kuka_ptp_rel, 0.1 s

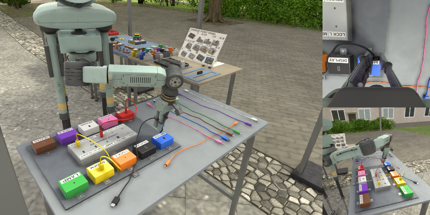R joints 13 107 -93 88 -61 97 52, 641 267 80, -23 -10 -97, -39 92 0, 17. Torso joints 617. Base. Camera 1465 -74 628, -82 34 -46, 37 93 3

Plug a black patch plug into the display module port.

PTP_REL {A1 0.17, A2 0.21, A3 0.73, A4 -0.21, A5 -1.09, A6 1.76, A7 -6.68}
GRIP(7.9)
